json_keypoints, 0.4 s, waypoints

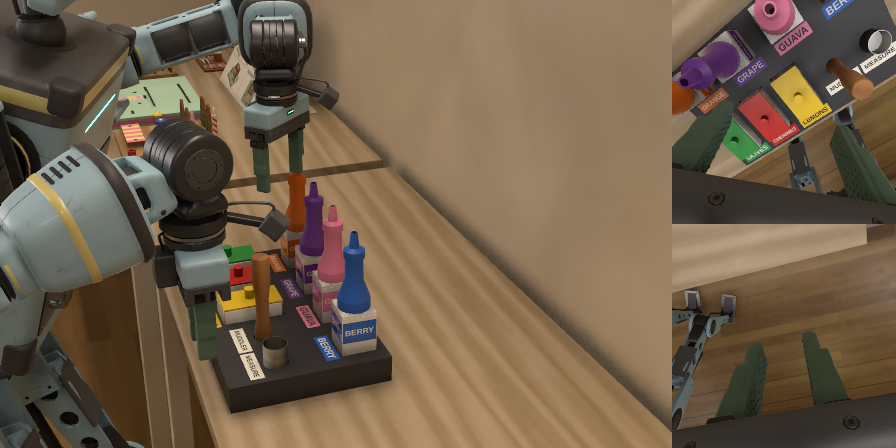R 348 -433 294, 1 0 -100, 34 -94 0, 31. L 395 50 287, 1 0 -100, -49 -87 0, 80. Base. Camera 513 -1266 829, -2 90 -43, 100 2 -1
{"right": {"points": [347.7, -432.2, 413.5, 339.8, -408.7, 293.4, 357.1, -456.4, 293.6]}, "left": {"points": [393.5, 50.4, 407.0, 369.9, 6.5, 286.9, 419.4, 93.8, 287.1]}, "base": [0.0, 0.0, 0.000]}

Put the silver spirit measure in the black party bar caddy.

{"right": {"points": [348.0, -432.7, 412.2, 340.1, -408.7, 292.1, 356.9, -456.6, 292.2]}, "left": {"points": [394.2, 59.7, 412.0, 370.4, 16.7, 291.6, 419.8, 104.0, 292.4]}}
